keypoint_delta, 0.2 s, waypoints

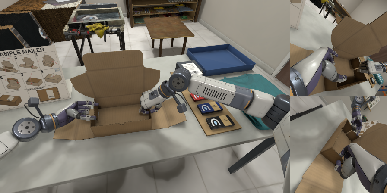R 17 513 397, -3 98 18, -99 0 -16, 0, tips 18 39 105, 19 53 107, 6 45 63, -10 43 56, -22 41 51. L -212 465 369, 97 24 10, 16 -23 -96, 51, tips 15 -3 125, 15 -95 125, 6 -44 74, -10 -40 66, -21 -39 59. Base. Head -12 46. Camera 553, 0 72 70, 100 0 0

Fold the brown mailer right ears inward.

R499508504506499500498499498t503520487i504482486m500500500r500499500l501499501 L502520496498514505496488518t500500499i496498499m500500499r499500499l500500500 B500500500
